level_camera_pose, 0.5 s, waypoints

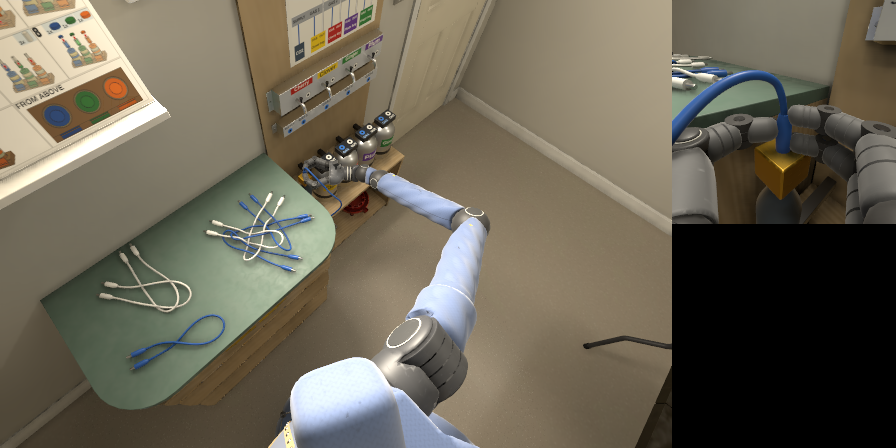R -84 1158 876, -100 3 0, 0 0 100, 8, tips 0 -16 158, 15 12 160, -15 16 160. Base. Camera 1950, 4 88 48, 100 -5 0
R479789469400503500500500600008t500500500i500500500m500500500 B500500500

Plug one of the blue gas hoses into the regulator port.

R479792469400503500500501600000t500516490i500486492m500485492
